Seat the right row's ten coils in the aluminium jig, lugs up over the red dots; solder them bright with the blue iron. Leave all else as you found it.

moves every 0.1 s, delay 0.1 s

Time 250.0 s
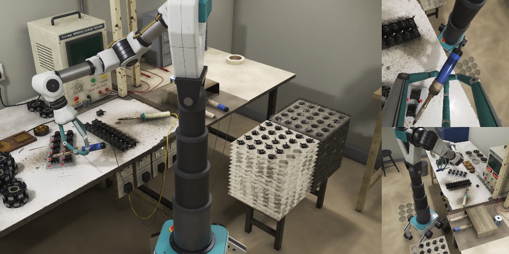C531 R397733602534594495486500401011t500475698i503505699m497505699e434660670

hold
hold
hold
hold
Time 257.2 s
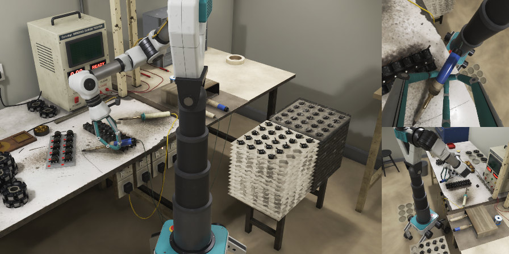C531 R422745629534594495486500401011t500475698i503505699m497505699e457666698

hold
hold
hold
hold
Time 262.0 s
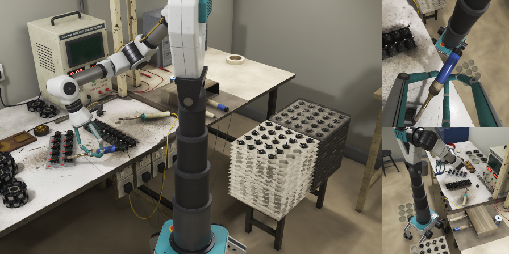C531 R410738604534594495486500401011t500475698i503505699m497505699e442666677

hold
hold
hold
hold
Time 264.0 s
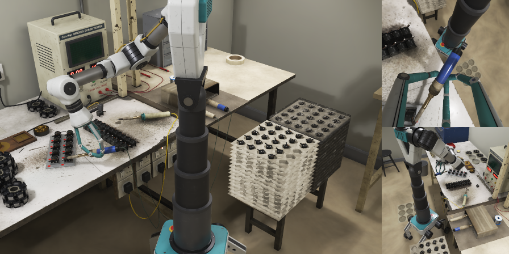C531 R410737605534594495486500401011t500475698i503505699m497505699e442666677

R519490536
R525496547
R527500551
R523508545
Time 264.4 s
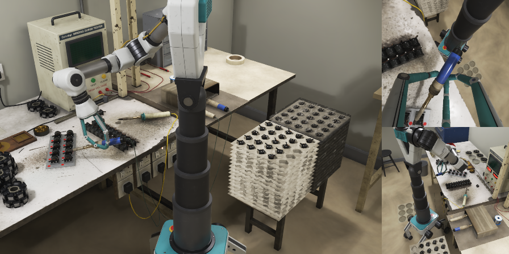C531 R415733615534594495485500401011t500475698i503505699m497505699e447665688

R519518535
R511525519
R506527508
R502522501
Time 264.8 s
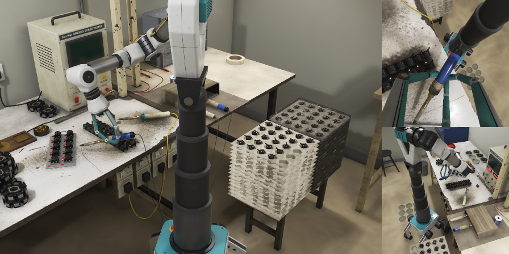C531 R422738628534594495486500401011t500475698i503505699m497505699e455665699

R501515499
hold
hold
hold
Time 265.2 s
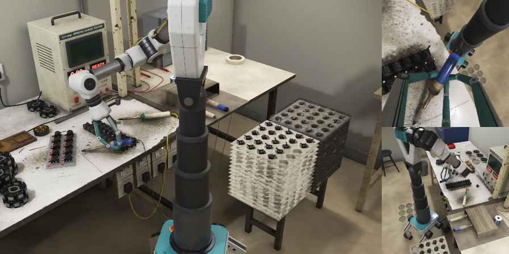C531 R423745629534594495485500401011t500475698i503505699m497505699e457666698

hold
hold
hold
R500499499
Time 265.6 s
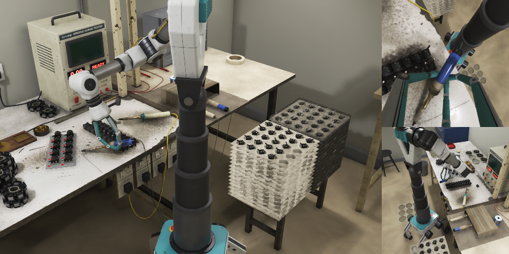C531 R423745629534594495486500401011t500475698i503505699m497505699e457666698

hold
hold
R501497499
R501485499
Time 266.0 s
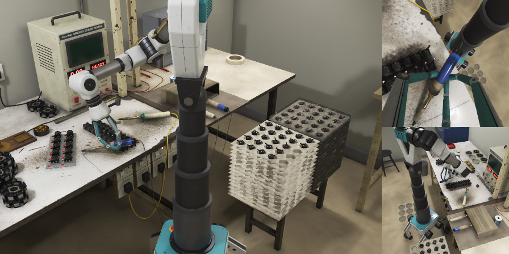C531 R423745629534594495485500401011t500475698i503505699m497505699e457666698

R498473496
R488466486
R476469473
R464478460
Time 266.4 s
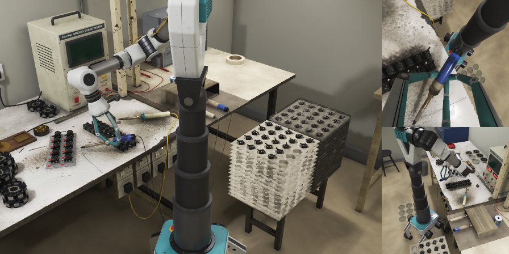C531 R422738628534594495485500401011t500475698i503505699m497505699e455665699

R457489452
R456496449
R458498451
R466498461
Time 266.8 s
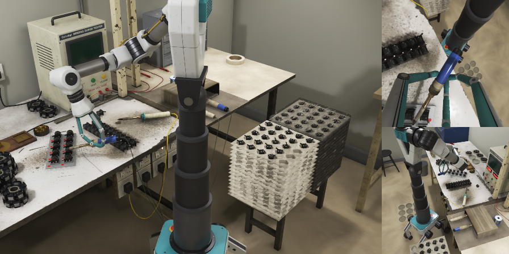C531 R408733613535594495486500401011t500475698i503505699m497505699e442663684

R475498471
R486499484
hold
hold
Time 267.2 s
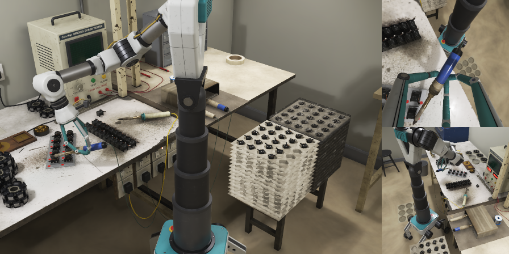C531 R398733602535594495486501401011t500475698i503505699m497505699e434660671

hold
hold
hold
hold
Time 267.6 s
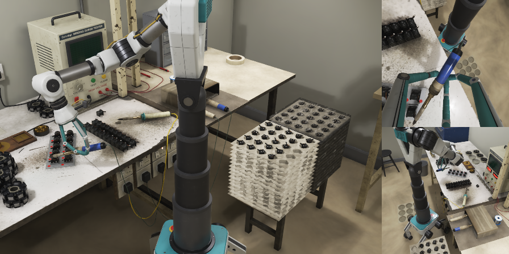C531 R397733602534594495486500401011t500475698i503505699m497505699e434660671

hold
hold
hold
hold
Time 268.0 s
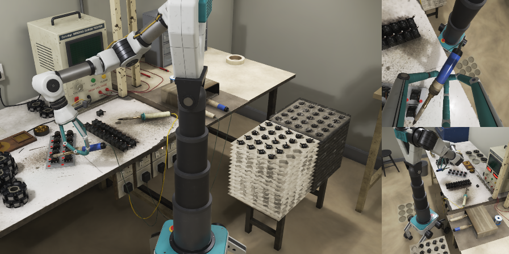C531 R397733602534594495486500401011t500475698i503505699m497505699e434660671

hold
hold
hold
hold
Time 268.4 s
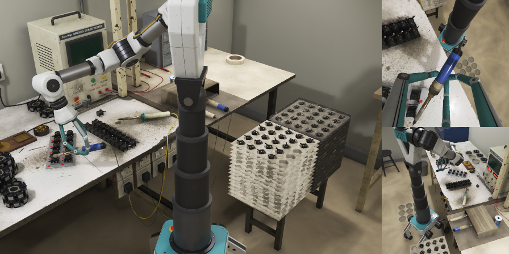C531 R397733602534594495486500401011t500475698i503505699m497505699e434660671

hold
hold
hold
hold
